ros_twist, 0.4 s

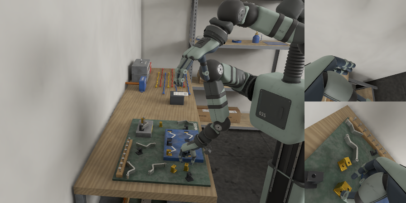R 387 -189 922, 0 0 -100, 72 -70 0, 18, tips 13 18 105, 13 60 105, 6 37 62, -8 34 56. L 567 59 1415, 0 0 -100, -100 0 0, 81, tips 13 10 103, 18 -89 104, 3 -89 105, -11 -90 102. Base. Camera 951 605 1613, -40 -84 -38, -90 43 2

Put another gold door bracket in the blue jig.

right_twist: {linear: {x: 0.000, y: 0.000, z: -0.017}, angular: {x: 0.00, y: 0.00, z: 0.00}}
right_gripper: {position: 0.018}
right_thumb: {thumb_x: 0.000, thumb_y: 0.000, thumb_z: 0.000}
right_index: {index_x: 0.000, index_y: 0.000, index_z: 0.000}
right_middle: {middle_x: 0.000, middle_y: 0.000, middle_z: 0.000}
right_ring: {ring_x: 0.000, ring_y: 0.000, ring_z: 0.000}
left_twist: {linear: {x: -0.001, y: 0.000, z: 0.000}, angular: {x: 0.00, y: 0.00, z: 0.00}}
left_gripper: {position: 0.081}
left_thumb: {thumb_x: 0.000, thumb_y: 0.000, thumb_z: 0.000}
left_index: {index_x: 0.000, index_y: 0.000, index_z: 0.000}
left_middle: {middle_x: 0.000, middle_y: 0.000, middle_z: 0.000}
left_ring: {ring_x: 0.000, ring_y: 0.000, ring_z: 0.000}
cmd_vel: {linear: {x: 0.000, y: 0.000}, angular: {z: 0.000}}
